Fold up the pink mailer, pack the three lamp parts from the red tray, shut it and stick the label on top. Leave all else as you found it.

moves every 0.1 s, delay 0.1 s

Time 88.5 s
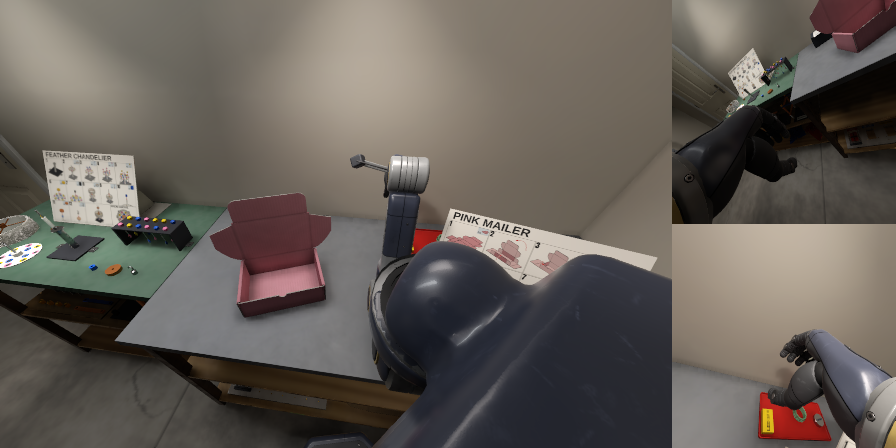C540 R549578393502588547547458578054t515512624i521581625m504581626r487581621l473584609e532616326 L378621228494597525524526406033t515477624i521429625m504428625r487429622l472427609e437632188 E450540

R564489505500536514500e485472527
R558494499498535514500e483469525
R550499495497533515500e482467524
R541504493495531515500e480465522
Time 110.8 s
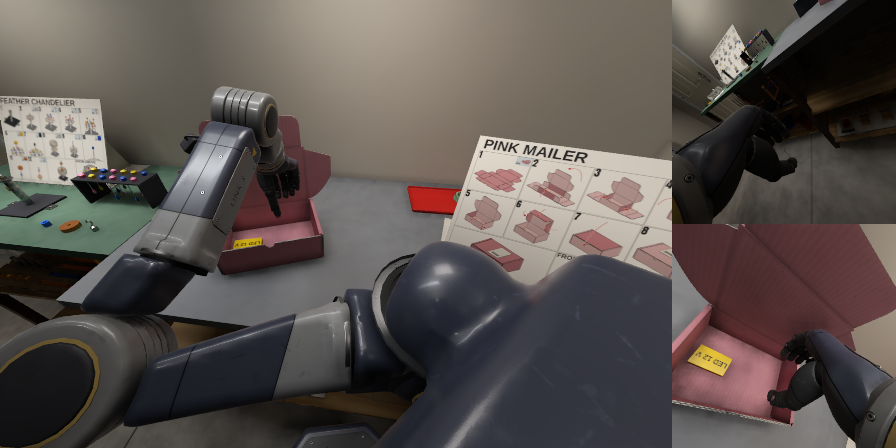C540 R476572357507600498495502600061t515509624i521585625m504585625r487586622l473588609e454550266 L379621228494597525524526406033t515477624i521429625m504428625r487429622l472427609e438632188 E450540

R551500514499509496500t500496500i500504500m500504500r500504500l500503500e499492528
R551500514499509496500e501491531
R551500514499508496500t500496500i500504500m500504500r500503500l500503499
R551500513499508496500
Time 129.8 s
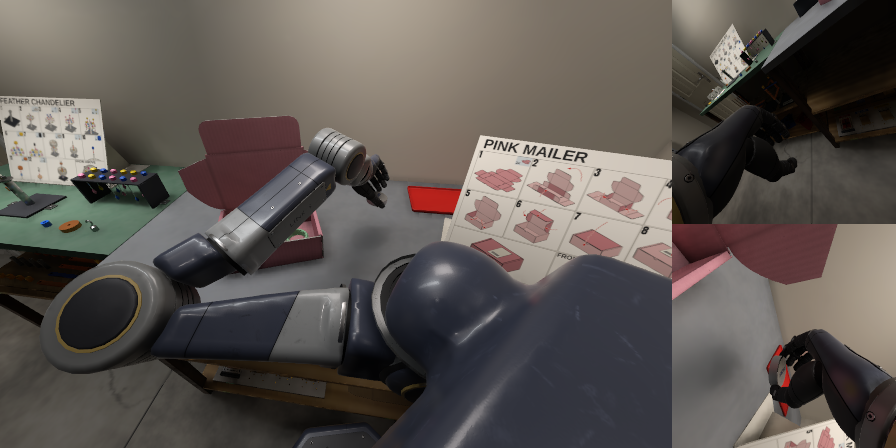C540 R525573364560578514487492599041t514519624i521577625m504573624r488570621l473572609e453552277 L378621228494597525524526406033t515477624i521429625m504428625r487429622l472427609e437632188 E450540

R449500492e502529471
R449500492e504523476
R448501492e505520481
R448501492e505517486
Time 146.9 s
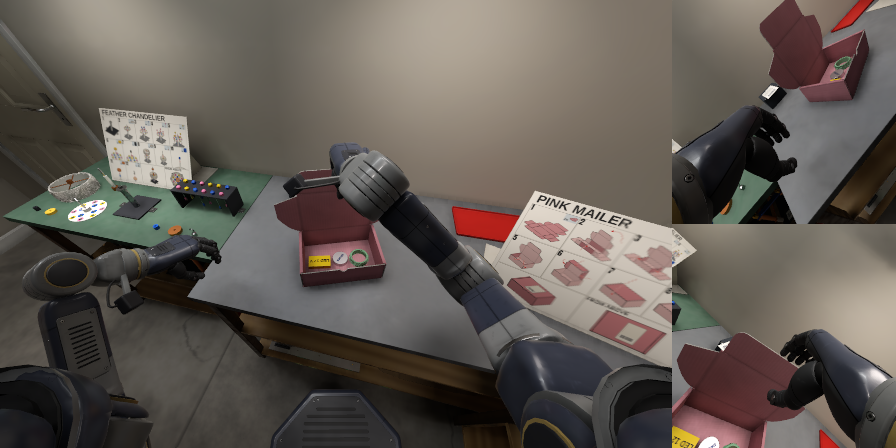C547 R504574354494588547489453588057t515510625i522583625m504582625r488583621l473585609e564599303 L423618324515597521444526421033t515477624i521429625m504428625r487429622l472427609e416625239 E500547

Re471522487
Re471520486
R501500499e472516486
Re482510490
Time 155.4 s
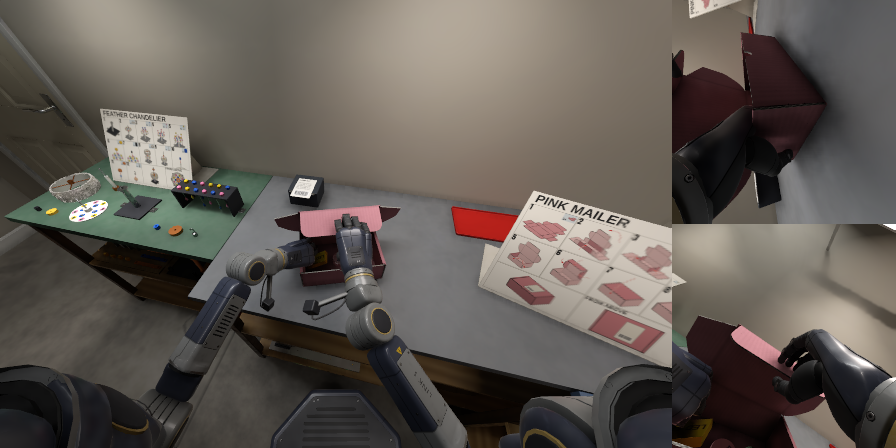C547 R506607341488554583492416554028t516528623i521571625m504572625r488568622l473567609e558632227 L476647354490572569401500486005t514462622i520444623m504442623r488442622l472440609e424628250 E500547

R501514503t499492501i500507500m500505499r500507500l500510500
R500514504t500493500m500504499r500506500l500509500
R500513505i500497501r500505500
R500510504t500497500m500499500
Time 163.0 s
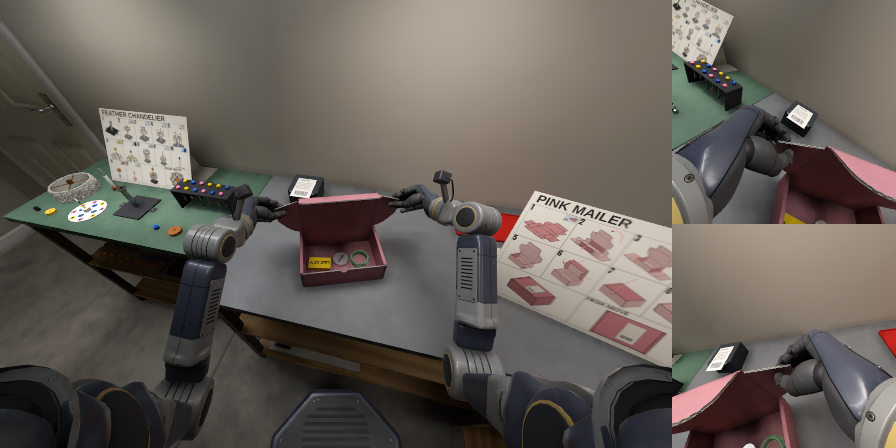C547 R544607371425557532539500592001t515539624i521552625m504558625r487566622l473553609e568627268 L464606362566557549560500420010t515463622i521439624m504438624r488435621l472439609e432629257 E500547

R499500489500508500500i499493497m501493497r500498499 L505500489500493500500t500497500i500502500m500501500
R496501485500510500500r500497499l500499500 L508500486500490500500t501496499i500502500m500502500l500501500
R493501483500511500500 L510502484500489500500t501495499i500502500r500501500
R489502482500513500500m500493497r501498499 L514502484500487500500t501495498i500503499m500503499l500502500
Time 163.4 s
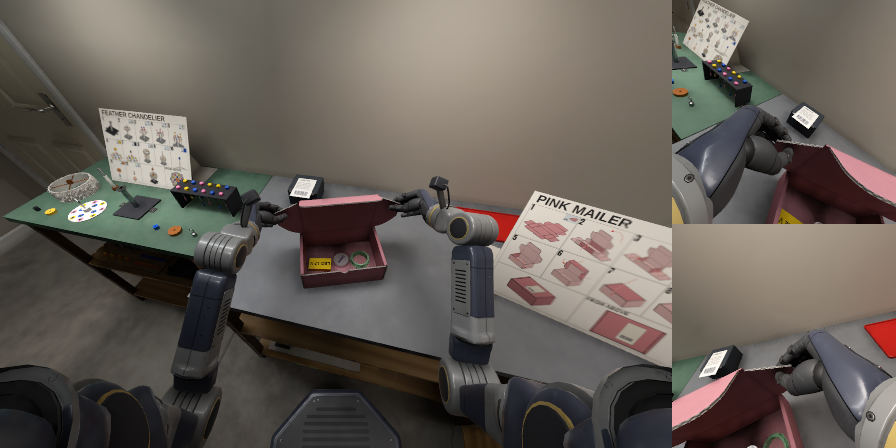C547 R543607366430558543553500585000t514540624i520552625m505558626r487565621l473552609e564630261 L467607357558558558571501429005t516460622i521441624m504439625r487433622l472440609e437631252 E500547

R486502481500514500500 L517503484500485500500t500495498i500503499m500503499
R482503481500514500500 L520502485500486499500t501495498i500503499m500504499r501505499
R480503483499514500500 L521502488500486499500i500503500r501505498
R477503486499513500500t503512495i500491496m500492497r500499500 L524503491500486500500t502495499i500503499m500506498r501506498
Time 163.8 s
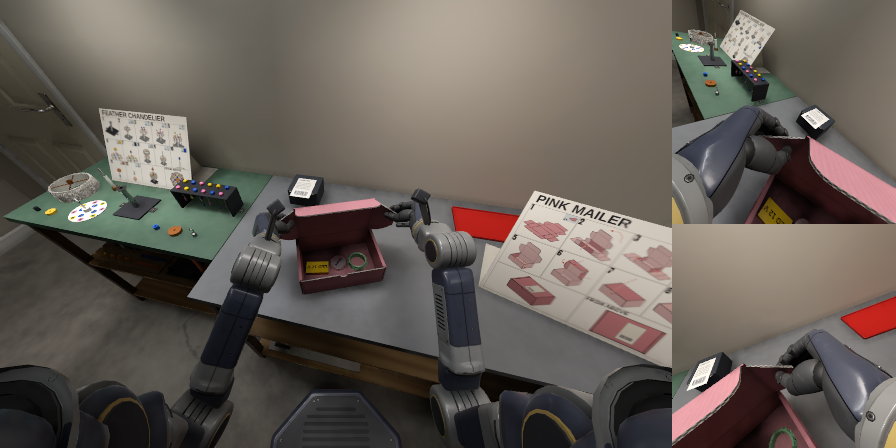C547 R538608359442558557570500571000t514542623i521554625m504557625r488564621l473552609e559632253 L473608351543557570585501447001t515457621i521443624m504438625r488432622l472441609e441632253 E500547

R476504487500512500500 L526505493500488500500l501500500
R484507485500507500500t501511496m500496499 L519508489500493499500i499503499m500507497r500505498l501501500
R494512483t499513495i499490496m501500500 L511513484
R497516483 L507518483m501508497
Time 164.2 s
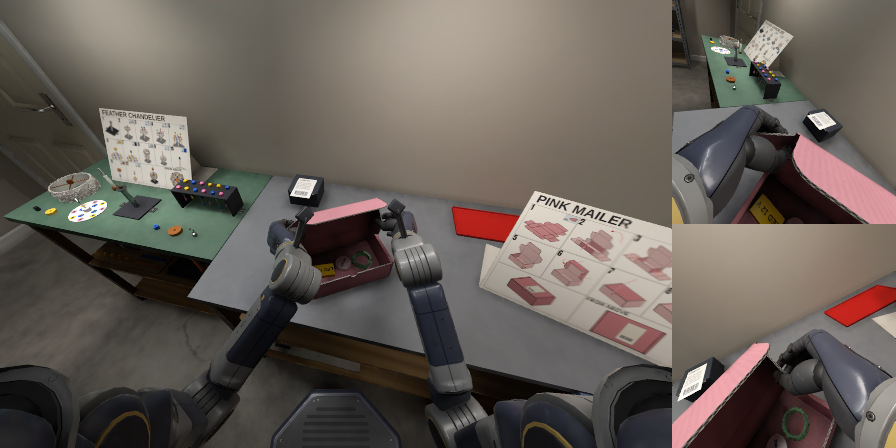C547 R534611353450558565579500561000t517540624i522557626m504553624r488564621l473552609e557633246 L479610347534556575591501458001t515457621i520444623m504438625r488431622l472443609e443632255 E500547

R497517484 L505522484r500505499l501499500
R498519486t498512496m499498499 L502527486t503494498m500507498
R499522488 L501530487t504493498i501500500r499504499
R499524489 L502532488t503490497i500501500m499506499r498503499
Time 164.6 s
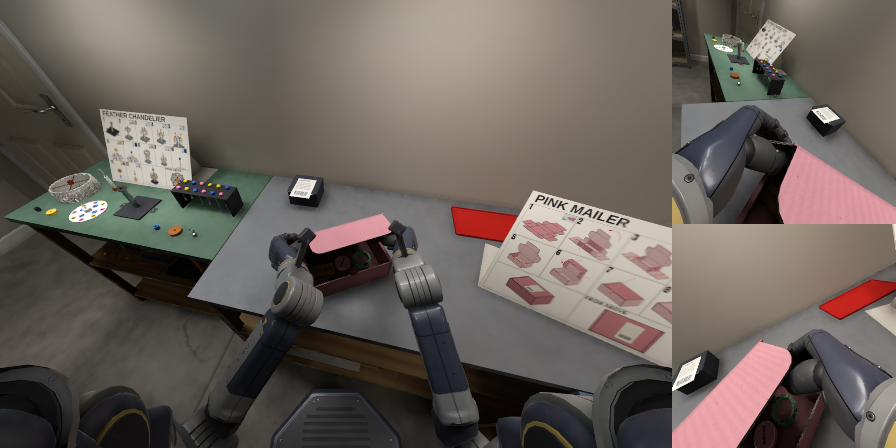C547 R534618348449557565579499562000t519542624i522558626m504553624r488564621l473552609e556633234 L479617341534555576590503457003t514460622i520446623m505438625r489427622l473442609e446633240 E500547

R500525490 L503531489
R500519494t495509496i498485495 L504524493r498502499
R499511498499499500500
R498507500t494508496i499484494
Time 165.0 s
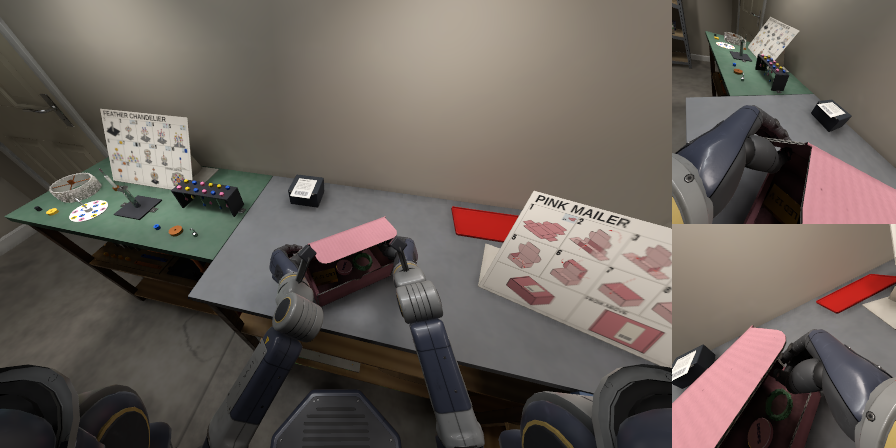C547 R535624345449556565578499562000t519543623i521558626m504551623r488564621l473552609e555632227 L479622339534555576590503457003t515458622i520445624m505435627r489425621l473442609e449633231 E500547

Li500502499m499509497r499502500
R497505500t493510496i499482493r500499500 L503511500t502489495i500503498m499510496
R498498501498500500500t494513495m501499500 L501504503t503487494i500504498
R499491503t494514494 L498497508
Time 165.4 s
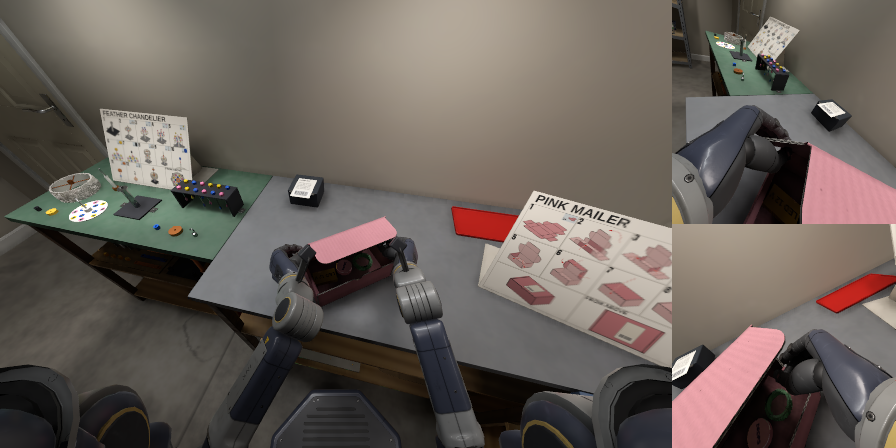C547 R535623345449557565579499562000t518541623i521557626m504551623r488563621l473552609e555632227 L479622339534556576590503457002t514458622i521445623m505435626r488424622l473442609e449633231 E500547

R499488504499501500500t496515494i499482493r500499500 L496495514498499499500i500504499
R497488503500502500500m500499499 L496496519499498499500r500503500
R495488504 L498496523499498499500i500505498l500501500
R496487504500501500500 L498496525500497499500t504487494r500503500e487496541
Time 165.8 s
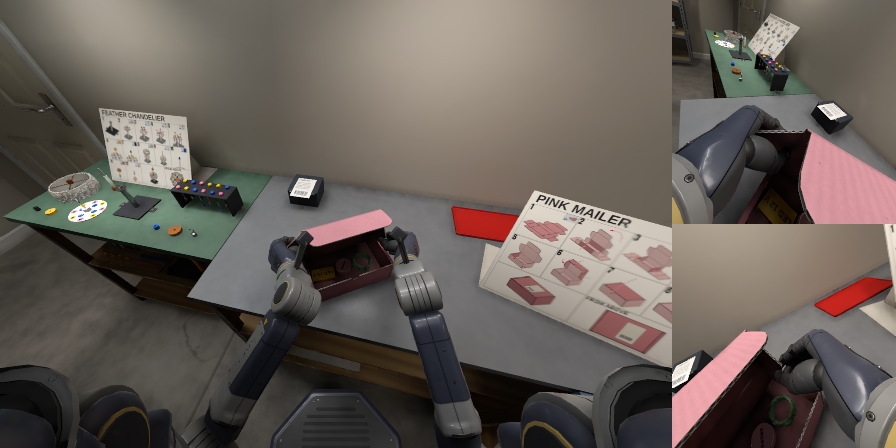C547 R535618347451557566580500559000t516542623i520557626m505550623r488562621l473552609e556633232 L478620345534557575591501459001t514457621i521445623m503438626r488427622l473442609e446633240 E500547

R496488504500502500500 L499497526500497500500e488493540
R497490503500503500500 L500498526500496500500t503487495i499506498m501507498r500503499
R499493501500502500500 L502498523500496500500
R501495499501502500500t497513494i499481491r500499500 L503498521500496501500t501488495i499508497r500502500l502497501
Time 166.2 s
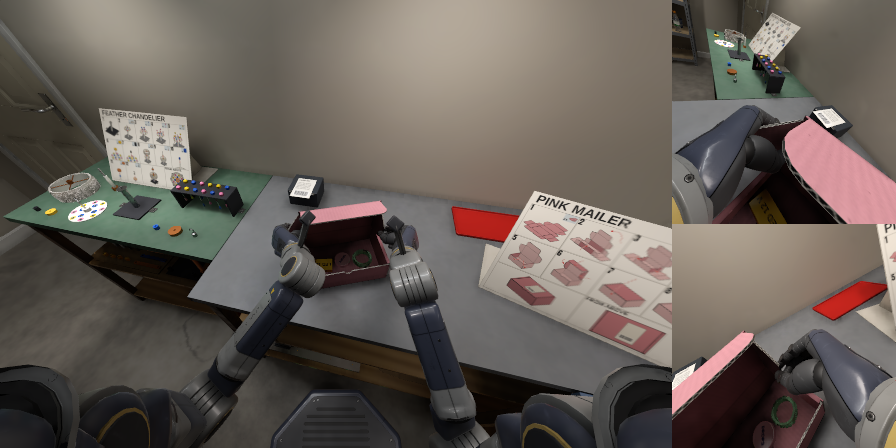C547 R535614348455558568583500555000t515542623i520558626m505550622r488562621l473552609e557633239 L478619357531557576593499463000t515456621i521444624m504439626r488430621l471445608e441631257 E500547

R502496498 L504499519500496501500
R502497498 L504499515500496501500t501487495i500510497r500501500l503497501
Rt499516494i502480492r500499500 L502499508i500510496r500502500l504497501
R500499498500500500500 L501500502
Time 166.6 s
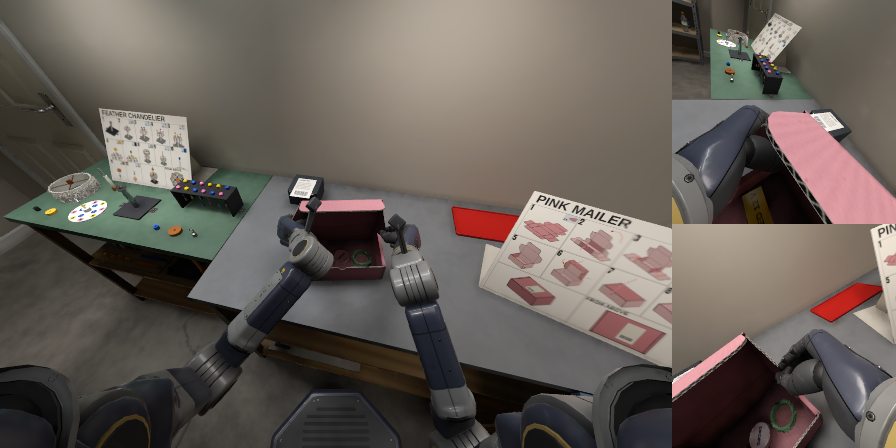C547 R536613348456557569584500554000t514541623i517556625m504549622r488561621l473552609e557633240 L479618364527557577594499467000t516456622i521444624m504440625r488432621l470447608e441628268 E500547

Lt500486494i499511496l505497501
L500500499501499501500r500502500l506497501
hold
hold
R497498501500498500500t499517493i503480491m500500501r500499500l500499500 L502500499500492501500
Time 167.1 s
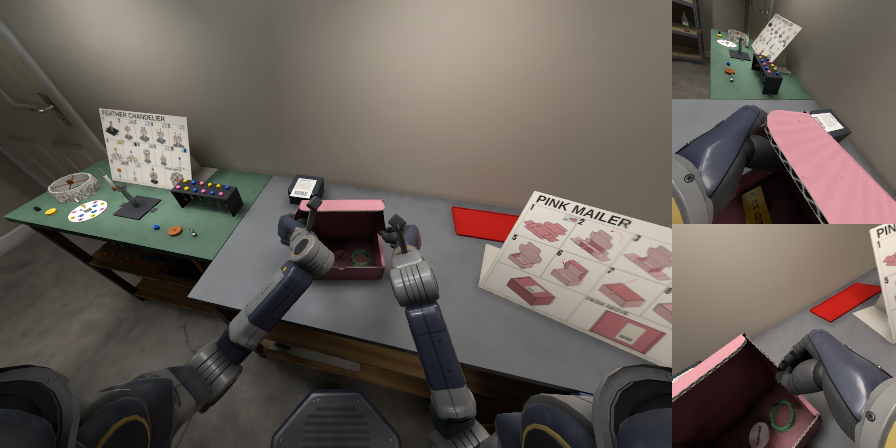C547 R536613348456557569584500554000t514541624i516555625m504549622r488561621l473552609e557633240 L479619365527557578595499468000t516456622i522445624m504441626r488435621l470447609e442627269 E500547

R495498502500496500500 L504499499500485501500t499486493i498511495r500502500l508497500
R495499502500495500500t498516493i502481492 L506499500500482502500
R496500500500495500500t504512495i499496499m500499500 L505498500501484502500
R501500499501496500500t504507498i499500500m500500501r500501500 L501499499501497501500
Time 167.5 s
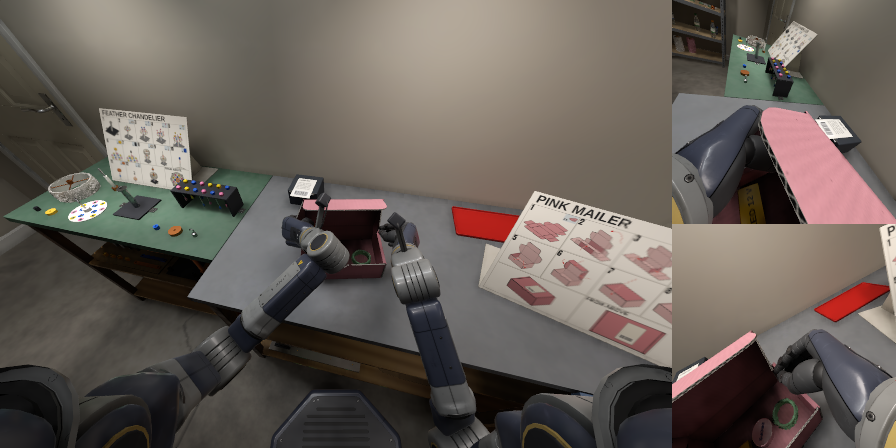C547 R534613349452558566581500559000t511544623i520548623m504552624r488560621l473551609e557633241 L480619365510557581599499488000t516456621i520444624m504441626r488436621l470448608e448623278 E500547

R506499499501497500500t504503499i501500500m500501500 L497500499500511501500t498486494i500512495m500505499r500502500l509495501e486506488
R509499499500498500500l500499500 L494500499500517501500
R512499501500498500500r500501501 L494499500500518501500
R513499502500498500500 L495499500501518501500
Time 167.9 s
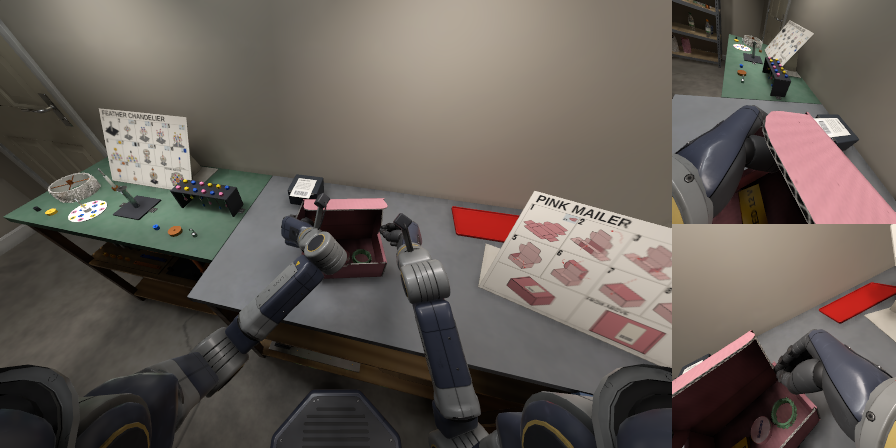C547 R537613349449557564578500562000t513543623i521552625m504553624r488561621l473550609e557633239 L479619365523558578596499472000t515457622i521445624m504441626r488436622l471446609e441627270 E500547

R514499503500498500500t502501500i500499500m500500501 L496499500501518501500r500503499l509498499
R513498504 L496499500501517500500
R512498504 L496499501500517500500t498491497i500507498m500503499r500503499l509500499
R511498505t502506498i499496498r500499500 L496499501500518500500l509499500
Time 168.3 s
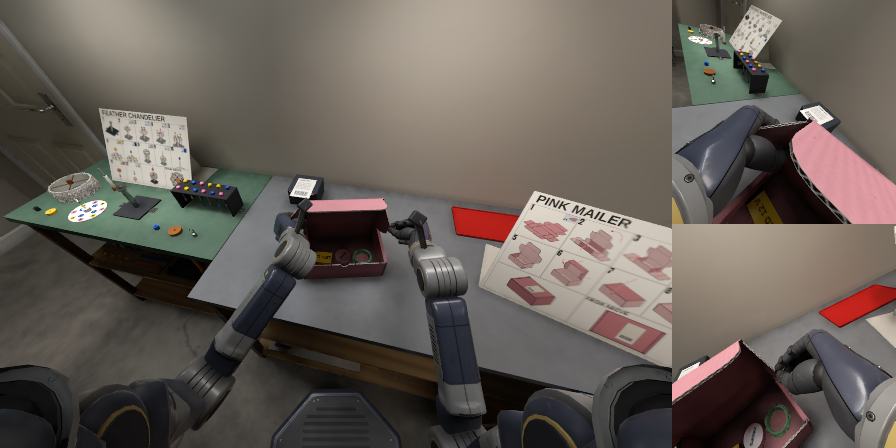C547 R543612351447557563577500564000t514543623i521551625m504553625r488561622l473550609e557633241 L478619365544558569585500447000t514458622i521446624m504441626r488436622l472445609e438630260 E500547

R509498505m500499499 L496498501501517500500t499492497i500504498m500502499r500502499l504500500
Rt501499500i500502500m500503500r500501500l499505501 L497498500501510500500t501497499i499501499m500501500r500501500l501499500
R501499500t501488501i500512501m500509500r499506500l498515501 Lt502500500i499499500m500499500r500499500l499498500
Rt500480502i500515501m500514501r499509500l499518500 Lt502502500i500497500m500498500r500498500l499497500
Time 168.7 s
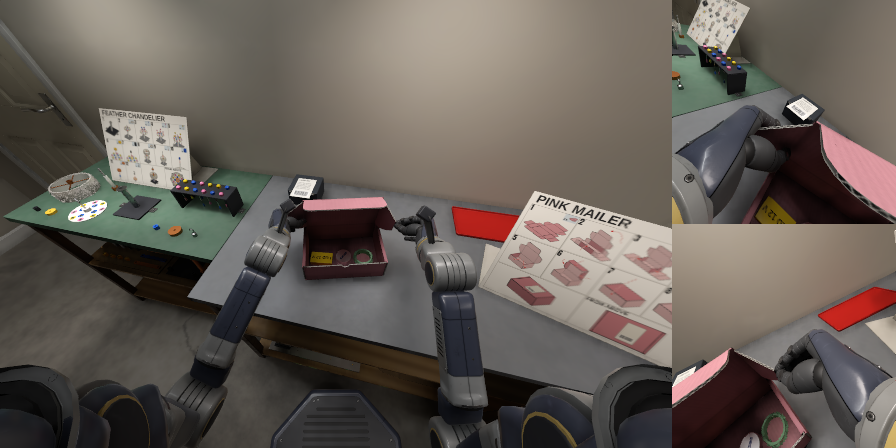C547 R546612353448557563577500564000t515545622i521551624m504553625r488561622l473551610e557633242 L477618366556557560573500431000t512458623i521446624m504440627r488435622l473446609e437630257 E500547

Ri500516501m500513501 Lt502503500i500497500m500497500r500497500l502495500
Rr500504500l501506499 Lt501504500i500496500m500496500r500496500l502494501
Rt500496500l501505499 Lt501512501i500488501m500491499r500491500l501487501
Lt501513501m500493499l501483500
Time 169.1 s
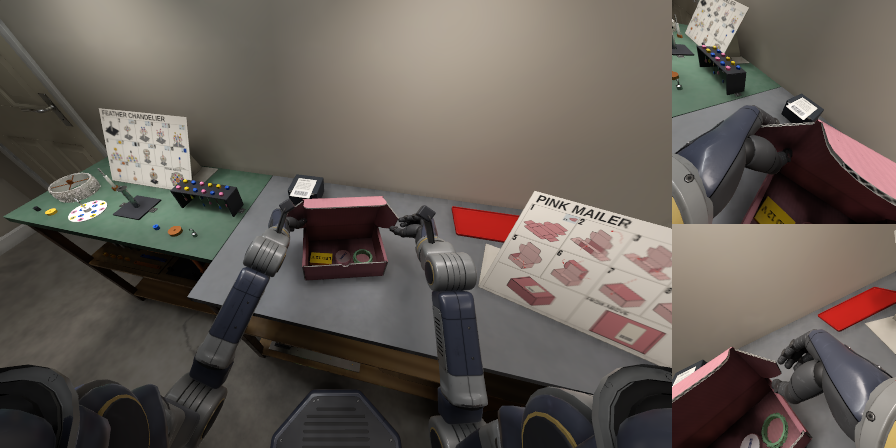C547 R546612353448557563577500564028t515526624i521569626m504569626r487570622l472568609e557633243 L477618365556557560573500431008t514462623i521442624m504436627r488431622l473441609e437630256 E500547

Lr500496500l500488500
Rl500501500 Lt501506501l501491499
Lr500503500l499500500
Li500499500r500505500l500502500
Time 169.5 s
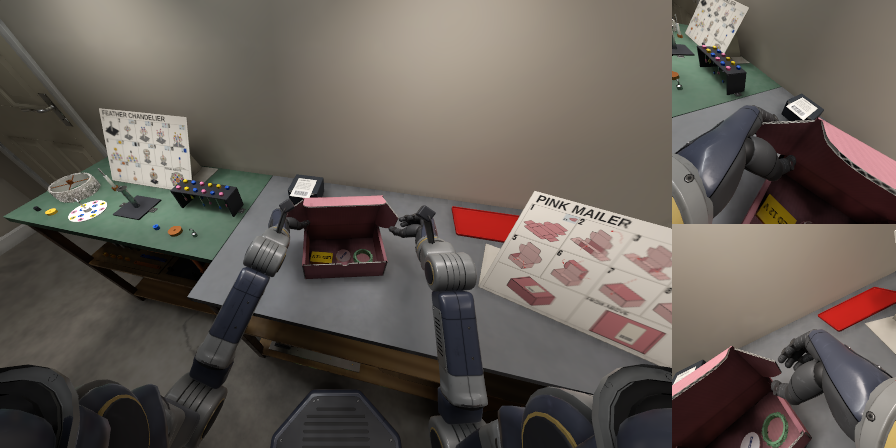C547 R546612353448557563577500564029t515525624i521569626m504569626r487570622l473572609e557633243 L477618366556557560573500431028t515474624i521432625m504430626r488425622l473426609e437630256 E500547

L499499498t500501500
R501499499 L495496496500503500500
R501498500t500499500m500501500 L491493494500505500500t500501500i500499501r500500499e494500495
L488491493500505500500
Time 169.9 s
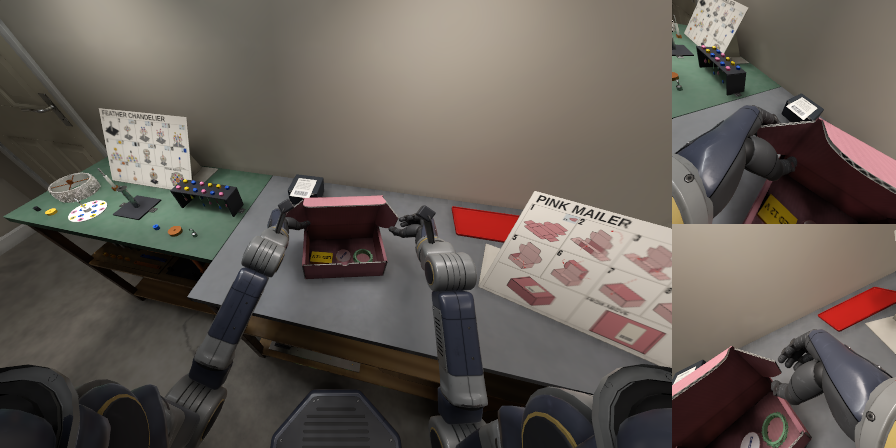C547 R546612353448557563577500564030t515524624i521569626m504569626r487570622l473572609e557633243 L476617365558557558571500429030t515476624i521431625m504430626r488430622l473428609e436630255 E500547

R500498500r500501500l500501500 L487490492500505500500i500499500r500499500
R500498501 L487489489
R500498501i500501500 L487487488500499500500
R500498500 L487486487500498500500
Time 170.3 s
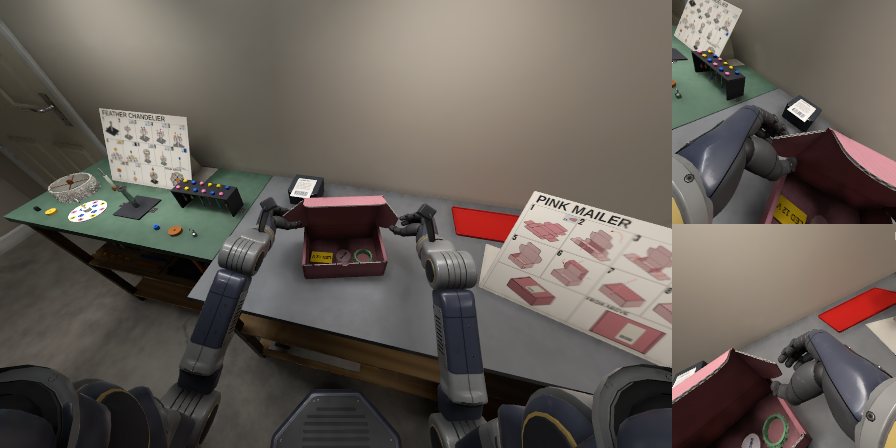C547 R546611354448557563577500564031t515524624i521569626m504570626r487571622l473573609e557633244 L470613361561558555567500426031t515476624i521430625m504430626r488429622l473428609e435631252 E500547

R501498500 L488486487500498500500
L493492491
L497497496
hold
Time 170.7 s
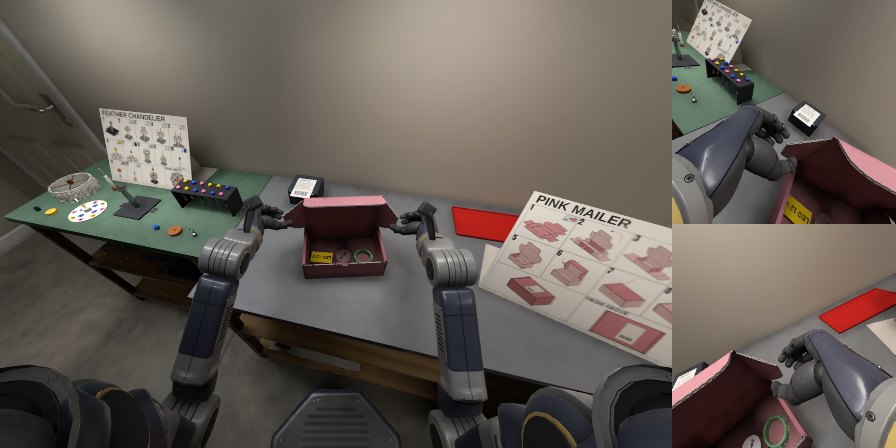C547 R546610354448557563577500564031t515524624i521570626m504570626r487571622l473573609e557633245 L466609357559557556569500427031t515476624i521430625m504430626r488429622l473428609e436631251 E500547

R500499499
R499499500i500498500m500499500r500498500l500498500 L501500500500499500500t500498500i500503500m500502499r500503500l500502500
R497499505500499500500t501505499i500496499m500498499 L504501502500495500500t500495499i500502500
R494499510t500503500i500496500m500496500r500496500l500497500 L508501503500491500500t500497500i500502500m500504500r500503500l500502500
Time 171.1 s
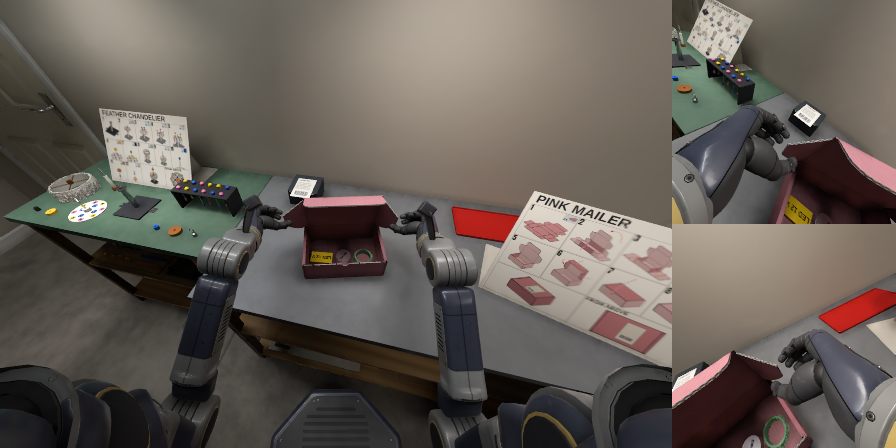C547 R546610355448557563577500564031t515524624i521569626m504570626r487570622l473572609e558633246 L466609357558557557570500429029t515476624i521431625m504431625r488430622l473429609e436631252 E500547

R493498512500499500500t500504499i500497499m500498499l500496500 L509500504500490500500t500496499i500501500m500501500r500503500l500503500
R493498512500499500500t501512497i500493498m500496499r500497500 L508500504501490500500t501487497i500507499m500503499
R495498507t500501500i500499500m500499500 L505500502501494500500t500499500i500501500m500501500
Rt501508498i500495499m500497499 Lt501492498i500505499m500504499
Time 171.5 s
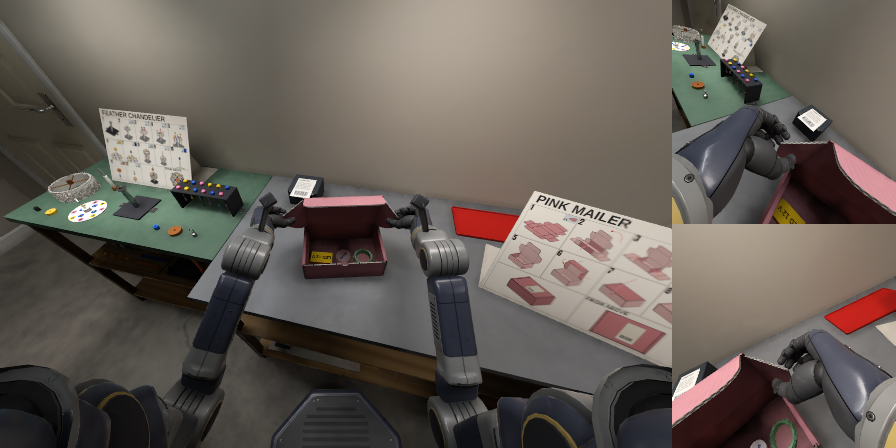C547 R543610359447558562576500565020t515530623i521564624m504566625r487567622l473568609e558633251 L469609359550557565579500439021t515469623i521434625m504434625r488433622l473431609e436631255 E500547

Rt499495502i500503501m500500501 Lt500506502i500498501m500499501
Rt500502500i500499500m500499500r500495500l500495500 L500499499t500497500i500503500m500501500r500505500l500505500
Rt499497502i500500501m500498501r500496500l500497500 Lt499503502i500501501m500502501r500504500l500504500
Rt500502501i500497501m500495500r500494500l500495500 Lt500498501i500505500m500505500r500505500l500506500
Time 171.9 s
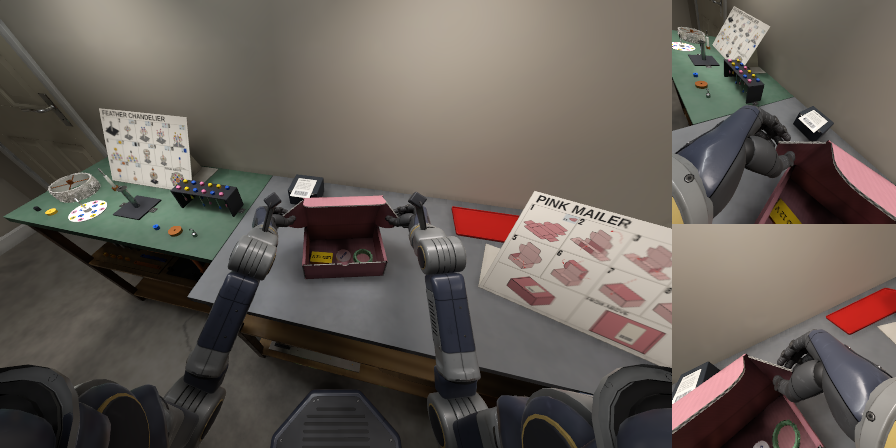C547 R543610360447557562576500565017t515532623i521563625m504565625r487563622l473565609e558632251 L469609359549557566580500440016t515467624i521436625m504435625r488436622l472434610e436630256 E500547

Ri500497500r500494500l500495500 Lt500498501i500504500m500505500r500505500l500506500
Rt500504500i500495500m500495500r500494500 Lt500496500i500505500m500505500r500505500l500506500
Rt500504500i500495500m500495500r500494500l500495500 Lt500495500i500505500m500505500r500506500l500506500
Rt500504500i500496500m500495500r500494500l500495500 Lt500495500i500505500m500505500r500506500l500506500
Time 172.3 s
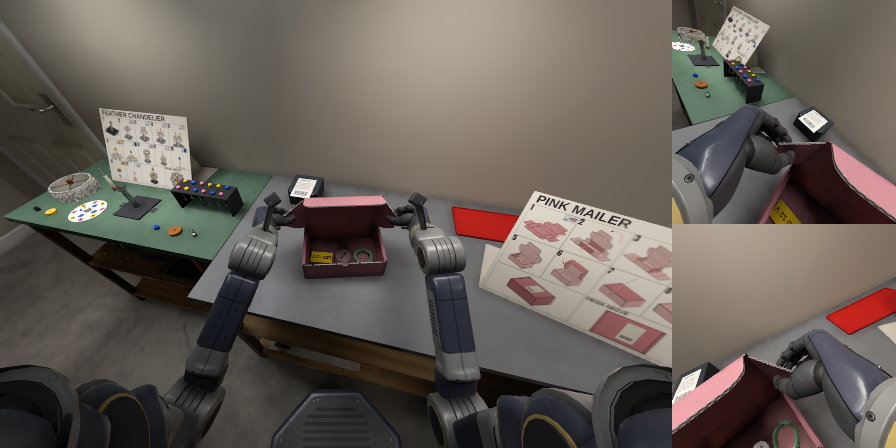C547 R543610360447558562576500565011t515534624i521560625m504560625r487557622l473560609e558632251 L469609359549557566580500440009t515465625i521441625m504441625r487441622l472441610e436630256 E500547

Rt500504500i500495500m500495500 Lt500495500i500506500m500506500r500506500
Rt500504500i500495500m500495500r500498499l500495500 Lt500500499i500505500m500500499r500505499
Rt499500500i500495500m500495500 Lt501490496i500504498m500502498r500505499l500502500
Rt500508497i500497498m500498499r501497499l500496500 Lt502479492i499507496m500504497r501504498
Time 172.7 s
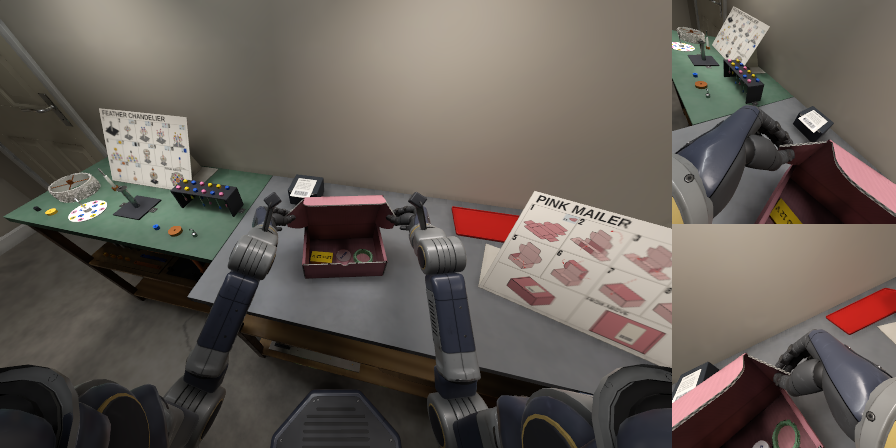C547 R543610360447557562576500565001t515537625i521553626m504553626r487553622l473554609e558632251 L469609359549557566580500440003t515464625i521448626m504444626r487446623l472447610e436630256 E500547

Rt502519492i499492496m500497497r501497499 Lt503470487i499511494m500508497r501506498
Rt503529487i499489494m501495496r501497499 Lr501507497
Rm501494496r501496498
Ri499488495m500493497 L500500499500498499500m501507496
